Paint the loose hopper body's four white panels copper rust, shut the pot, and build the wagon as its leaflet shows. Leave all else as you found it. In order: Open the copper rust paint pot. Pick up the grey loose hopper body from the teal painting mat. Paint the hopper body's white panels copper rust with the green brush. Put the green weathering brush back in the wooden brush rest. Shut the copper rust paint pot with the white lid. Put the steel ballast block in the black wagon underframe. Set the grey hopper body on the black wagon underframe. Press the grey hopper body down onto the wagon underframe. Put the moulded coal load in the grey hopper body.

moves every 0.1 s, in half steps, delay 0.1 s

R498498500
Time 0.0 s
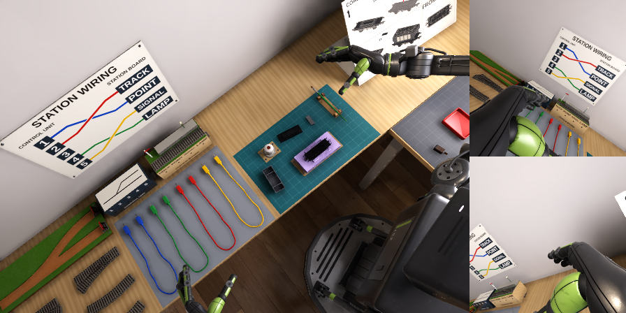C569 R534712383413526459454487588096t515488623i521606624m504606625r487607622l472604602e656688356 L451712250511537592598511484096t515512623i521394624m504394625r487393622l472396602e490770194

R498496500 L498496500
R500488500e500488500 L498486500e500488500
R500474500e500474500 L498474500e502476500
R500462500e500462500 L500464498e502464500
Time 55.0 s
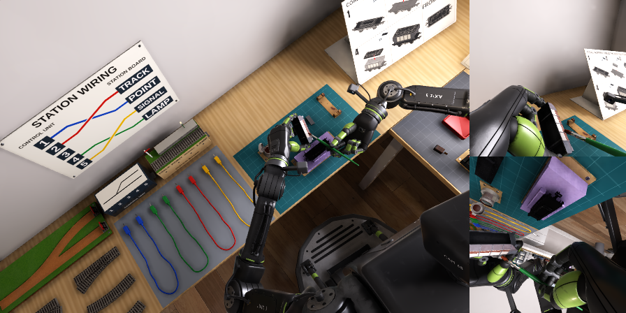C569 R532727337428457446485586451002t514538624i523555626m506555626r490543556l478542551e642713347 L511735352559564550536535414058t516504624i515407627m507455563r490457556l478458551e469731236

R476476544
R484492519500500502500
R495510489
R505518470
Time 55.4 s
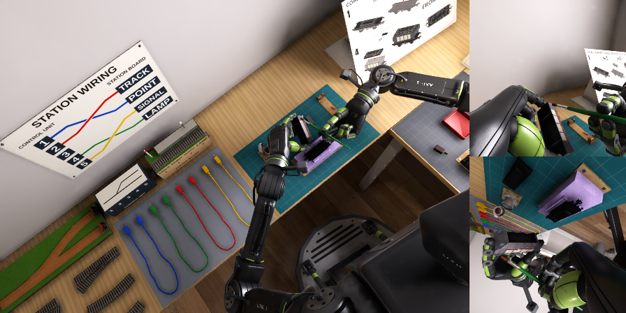C569 R528723345428456446485586451002t514538624i523555626m506555626r490543556l478542551e635712350 L511736353559564550536535413058t516504624i515407627m507455563r490457556l478458551e469731236

R511516465
R515514465
R515512465
R513512465
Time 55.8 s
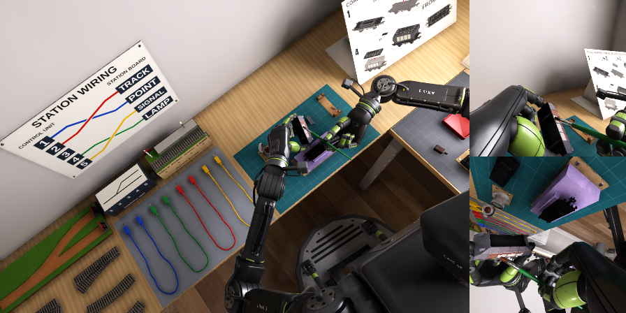C569 R530727339428456446484586451002t514538624i523555625m506555626r490543556l478542551e639714348 L511735352559564550536535414058t516504624i515407627m507455563r490457556l478458551e469731236

R511510467
R509500485
R508488501
R510482501
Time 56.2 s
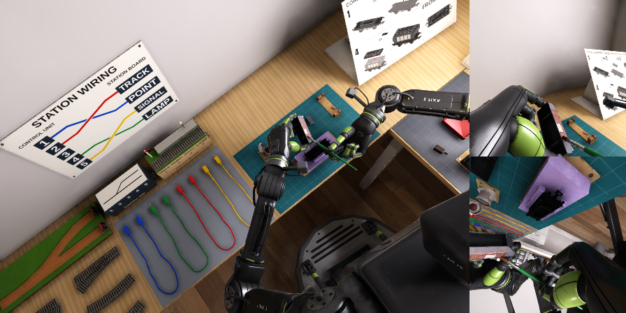C569 R532729333428456447484586451002t514538624i523555625m506555626r490543556l478542551e642715346 L511735352559564550536535414058t516504624i515407627m507455563r490457556l478458551e469731236

R511482495e514484505
R509488495
hold
hold
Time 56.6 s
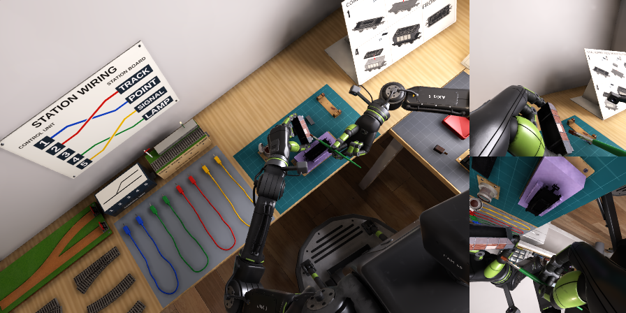C569 R534726333428456446484586451002t514538624i523555625m506555626r490543556l478542551e645712346 L511736352559564550536535413058t516504624i515407627m507455563r490457556l478458551e469731236

hold
R495500510
R490500521
R487500527
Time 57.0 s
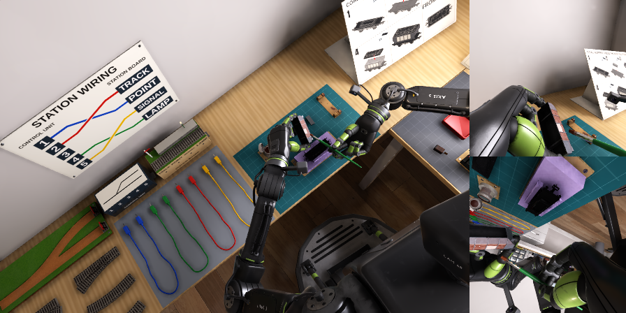C569 R533726335428456446484586451002t514538624i523555625m506555626r490543556l478542551e643712347 L511735352559564550536535414058t516504624i515407627m507455563r490457556l478458551e469731237

R488502525
R491506509
R495512493
R497510490
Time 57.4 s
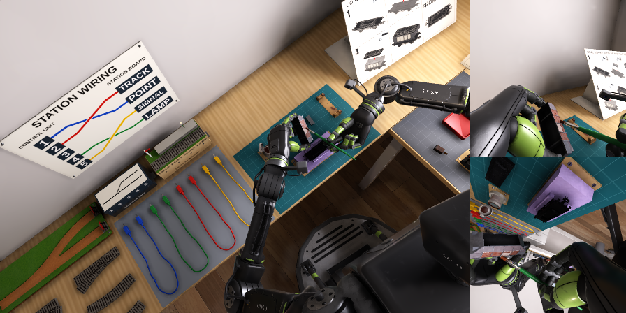C569 R531727339428456446484586451002t514538624i523555625m506555626r490543556l478542551e640713348 L511736353559564550536535413058t516504624i515407627m507455563r490457556l478458551e469732237

hold
hold
hold
R505502488
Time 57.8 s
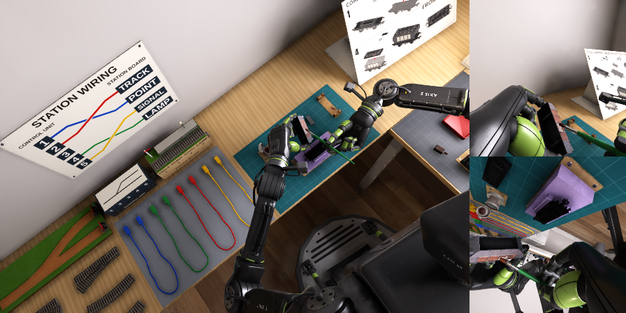C569 R531729338428456446484586451002t514538624i523555625m506555626r490543556l478542551e640714347 L511735352559564550536535414058t516504624i515407627m507455563r490457556l478458551e469732236

R508504483
R509496491
R506486505
R495480516
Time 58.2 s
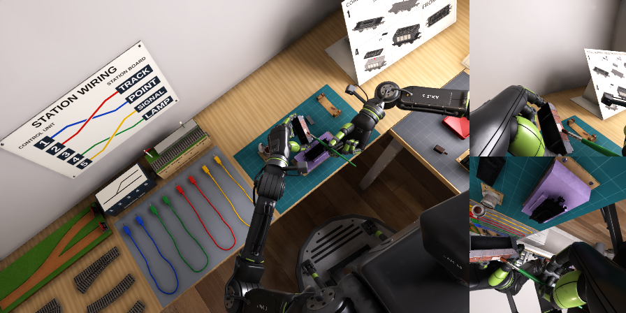C569 R532729336428456446484586451002t514538624i523555625m506555626r490543556l478542551e641714347 L511735352559564550536535414058t516504624i515407627m507455563r490457556l478458551e469732236

R486482517
R488496503
R495512487
R502516478 Lt499490501
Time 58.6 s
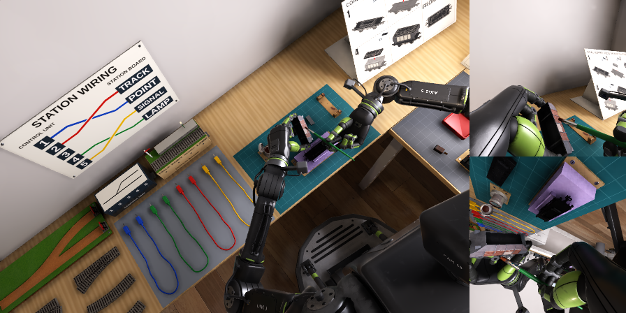C569 R530726339428456446484586451002t514538624i523555625m506555626r490543556l478542551e639713348 L511736353559564550536535413058t516504624i515407627m507455563r490457556l478458551e469731237

R506508476
R507496489
R506486503
R510482503
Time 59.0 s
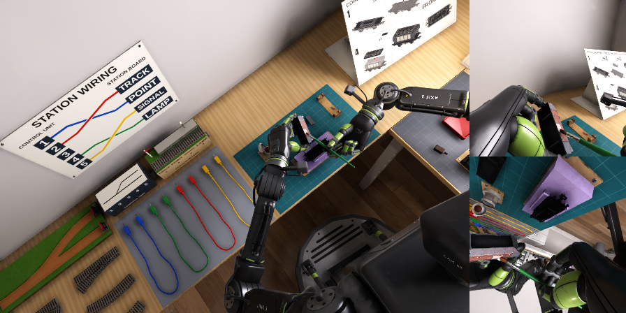C569 R531729335428456446484586451002t514538624i523555625m506555626r490543556l478542551e641714347 L511735352559564550536535414058t515504624i515407627m507455563r490457556l478458551e469732236

R513484495
R509490493
hold
Lt501490502
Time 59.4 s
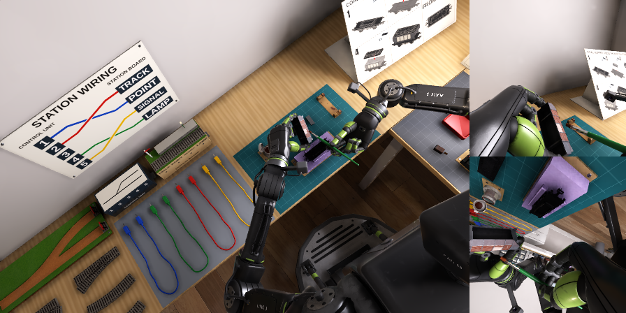C569 R533726335428456446484586451002t514538624i523555625m506555626r490543556l478542551e643713347 L511735352559564550536535414058t515504624i515407627m507455563r490457556l478458551e469731236

hold
R500498496500500498500 L494494495
R503490490495500491500 L471478487
R501484486490500483500 L446458479
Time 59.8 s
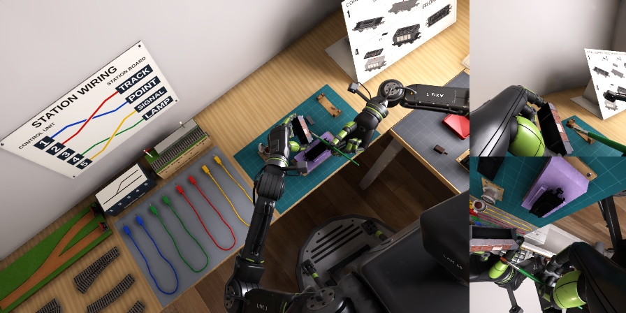C569 R533726335428456446485586451002t514538624i523555625m506555626r490543556l478542551e643713347 L510735352559564550536535413058t515504624i515407627m507455563r490457556l478458551e469731236

R483492490484502474500 L432444477
R462504498481502472500 L429442481
R447510505479500470500t502510497i500496498m499493497 L433442490
R441512508479500470500 L436438498
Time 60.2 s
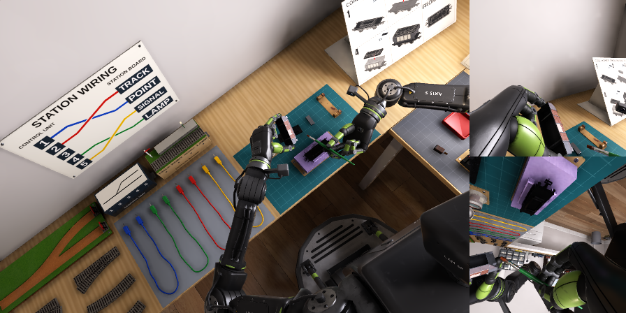C569 R529725334420463452498581442002t514538624i523555625m506555626r490543556l478542551e640711349 L497725348558564550536535414058t515504625i515407627m507455563r490457556l478458551e458721232

R439512508479502470500 L443436513
R439512506479502470500 L453438526
R437512508479502470500 L481450548
R437512508479502468500m500495497 L506466561
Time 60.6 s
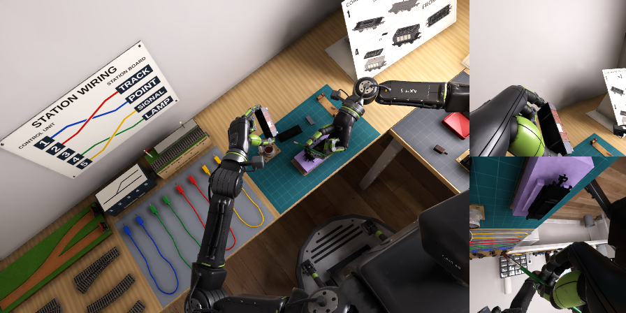C569 R516729336413475457515569429002t515538625i524556625m505554626r490543556l478542551e626711354 L484712351559563550536535413058t515504625i515407627m507455563r490457556l478458551e450710234

R439512508479500468500 L512482543
R439512508481502470500
R443510507481502470500 L502498498
R447508505479502470500
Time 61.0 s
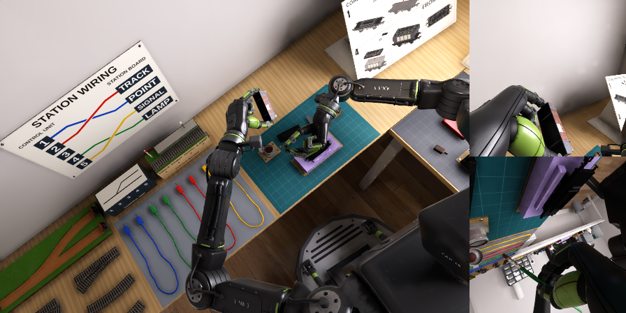C569 R501733339409490460529552420002t515538625i524556625m506555625r490543556l478542551e609710356 L485708360559564550535535413058t515504625i515407627m507455563r490457556l478458551e451709244

R451506505479502470500
R459506504481502472500
R478502504488500483500
R496500502497500494500
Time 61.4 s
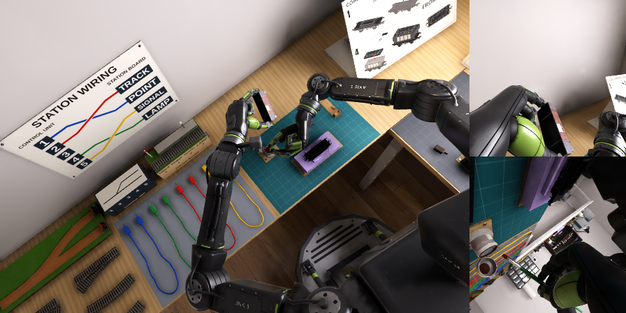C569 R490735340408505461538531413002t515538625i524556625m506555625r490543556l478542551e594707355 L485708360559563550536535413058t515504625i515407627m507455563r490457556l478458551e451710243

hold
hold
hold
Rt500511497
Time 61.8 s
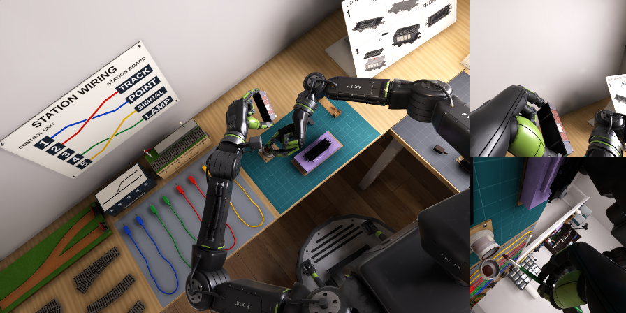C569 R490736340408507461539528412002t515538625i524556625m506555625r490543556l478542551e592707355 L485708360559563550536535413058t515504625i515407627m507455563r490457556l478458551e451710243

hold
R504498500
hold
hold
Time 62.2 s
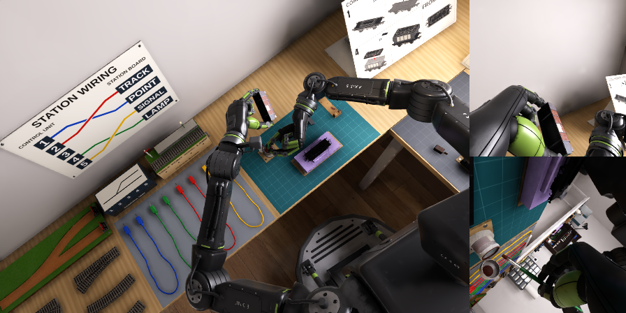C569 R490736341408507461539528412002t515538625i524556625m506555625r490543556l478542551e592707355 L485708360559563550536535413058t515504625i515407627m507455563r490457556l478458551e451710243

hold
R502506502506500505500
R501516506510500505500
R501522508
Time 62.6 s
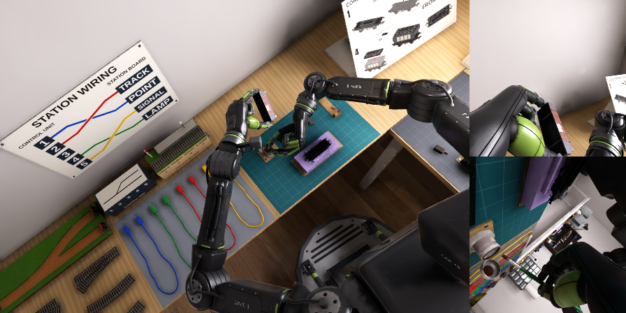C569 R490736341408506461539530413002t515538625i524556625m506555625r490543556l478542551e592707355 L485708360559563550536535413058t515504625i515407627m507455563r490457556l478458551e451710243

R501524508502500502500
R501526508
R499522506
R502512504
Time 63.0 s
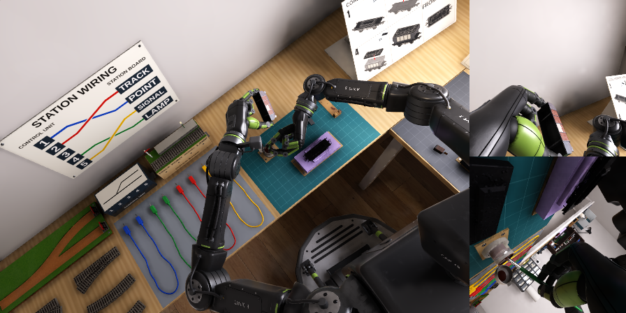C569 R489743343408506462538533414002t515538625i524556625m506555625r490543556l478542551e589709353 L485708360559563550536535413058t515504625i515407627m507455563r490457556l478458551e451710243

hold
hold
R502498498
hold
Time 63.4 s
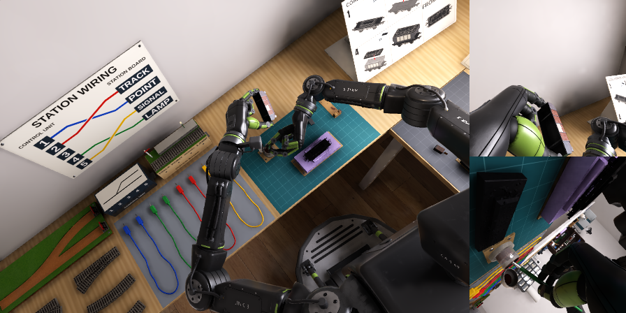C569 R489744344408506462538533414002t515538625i524556625m506555625r490543556l478542551e589709353 L485708360559563550536535413058t515504625i515407627m507455563r490457556l478458551e451710243

hold
hold
R502494498
R503480494
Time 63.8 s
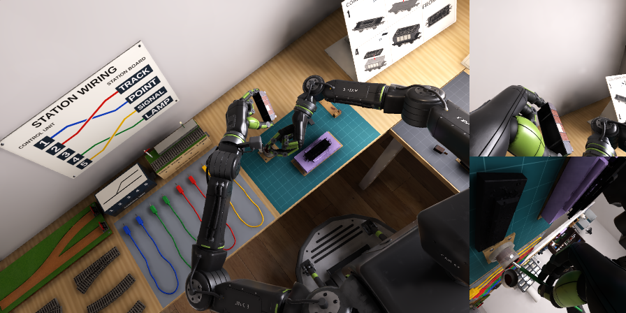C569 R489744343408506462538533414002t515538625i524556625m506555625r490543556l478542551e589709353 L485708360559563550536535413058t515504625i515407627m507455563r490457556l478458551e451710243

R503464488t500511496m500496498
R505456484
R509456487502500502500e523482516
R521464492507500513500
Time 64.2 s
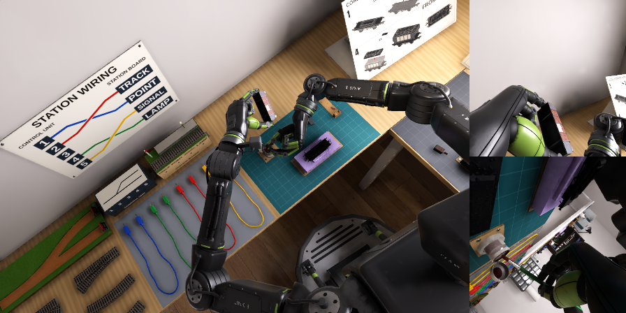C569 R490738341408506462538533414002t514539625i524556625m506556625r490543556l478542551e592708355 L485708360559563550536535413058t515504625i515407627m507455563r490457556l478458551e451710243

R534474499514498521500
R546480502517498528500 L504498500
R554482503519498532500
R560480506519498532500
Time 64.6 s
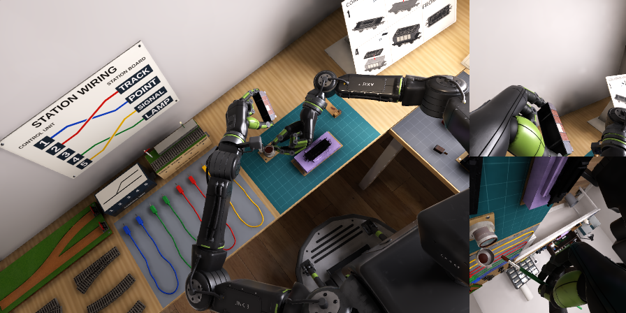C569 R496732341408497461533546417002t514539624i524556625m506556625r490543556l478542551e602707358 L485708360559563550536535413058t515504625i515407627m507455563r490457556l478458551e451710243

R564478506519496532500
R566478504519496532500
R566478504519498532500 L506502497
R568476506521498532500 L527524491
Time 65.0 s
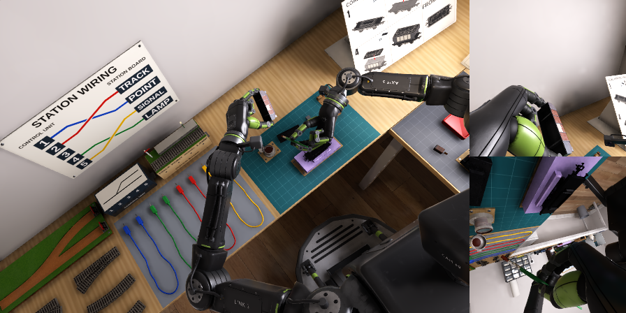C569 R509727342411481458521564426002t514539624i524556625m506556625r490543556l478542551e618709357 L485708360559563550536535413058t515504625i515407627m507455563r490457556l478458551e451710244

R566476506521496532500 L550550485
R564478506519496532500 L560562482
R558480503519496532500 L560560482
R552480505519498532500 L560562482
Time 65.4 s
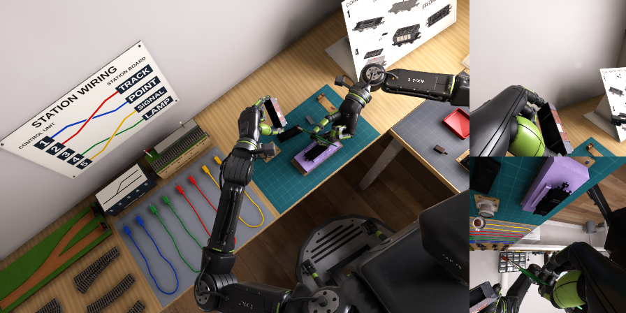C569 R524722343418467452506577437002t514539624i524556625m506556625r490543556l478542551e632709354 L494717357559564550536535413058t515504625i515407627m507455563r490457556l478458551e455716241

R542484506517498530500 L560560482
R517500512514498521500 L560562482500502500500
R493512515509498513500 L556556483
R487510511 L533536489
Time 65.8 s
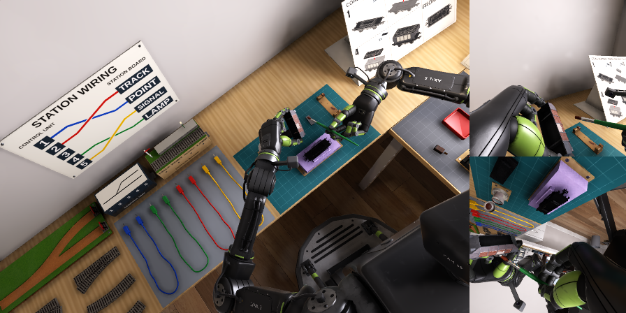C569 R532719345427457446489584447002t514539624i524556625m506556625r490543556l478542551e639710351 L507731354559564550535535413058t515504625i515407627m507455563r490457556l478458551e465727238

hold
hold
hold
hold
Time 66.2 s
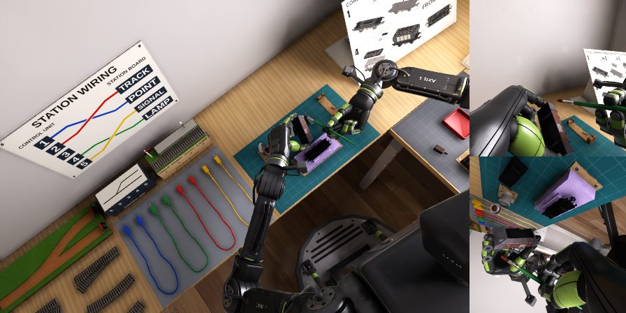C569 R531720347429456445488585448002t514539624i524556625m506556625r490543556l478542551e636711351 L511736353559564550535535413058t515504625i515407627m507455563r490457556l478458551e468731237

L500498498
hold
R498498496
hold
